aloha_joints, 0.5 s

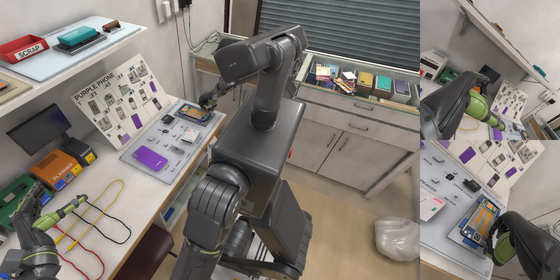R joints 46 90 -67 133 42 -51 59, 380 -337 36, 2 -1 -100, 100 3 2, 2, tips 18 34 106, 18 57 108, 6 44 67, -10 41 59, -22 41 53. L joints -6 47 51 115 109 -68 45, 384 374 310, 29 -94 -17, -95 -28 -11, 96, tips 15 12 123, 21 -106 124, 4 -106 125, -13 -107 122, -28 -104 102. Torso joints 445. Base. Camera -57 413 773, 33 -58 -75, -88 -48 -1
[-0.099, 0.821, 0.883, 1.999, 1.903, -1.189, 0.778, 1.00, 0.015, 0.012, 0.123, 0.021, -0.106, 0.124, 0.004, -0.106, 0.125, -0.013, -0.107, 0.122, -0.028, -0.104, 0.102, 0.810, 1.575, -1.167, 2.321, 0.738, -0.886, 1.026, 0.02, 0.018, 0.034, 0.106, 0.018, 0.057, 0.108, 0.006, 0.044, 0.067, -0.010, 0.041, 0.059, -0.022, 0.041, 0.053, 0.445, 0.000, 0.000, 0.000]

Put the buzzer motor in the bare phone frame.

[-0.099, 0.822, 0.883, 1.999, 1.903, -1.189, 0.778, 1.00, 0.015, 0.012, 0.123, 0.021, -0.106, 0.124, 0.004, -0.106, 0.125, -0.013, -0.107, 0.122, -0.028, -0.104, 0.102, 0.796, 1.550, -1.178, 2.317, 0.692, -0.909, 1.068, 0.00, 0.018, 0.036, 0.105, 0.019, 0.054, 0.107, 0.006, 0.045, 0.066, -0.010, 0.041, 0.059, -0.022, 0.041, 0.053, 0.445, 0.000, 0.000, 0.000]
